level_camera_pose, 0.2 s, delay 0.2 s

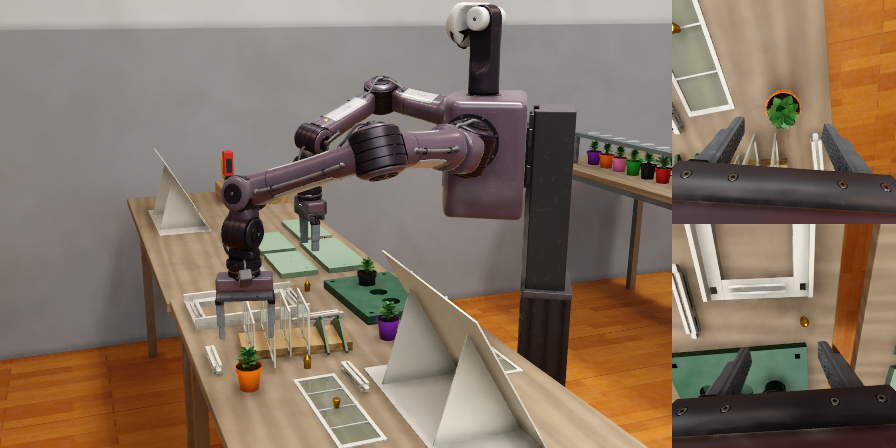R -75 580 2002, 0 100 0, -38 0 93, 74. L -184 606 1449, 0 100 1, -100 0 -6, 86. Base. Camera 732, 0 26 97, 100 1 0
R481645750500600500462500593074 L454651612500600501400500494086 B500500500

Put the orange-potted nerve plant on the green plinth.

L454655613
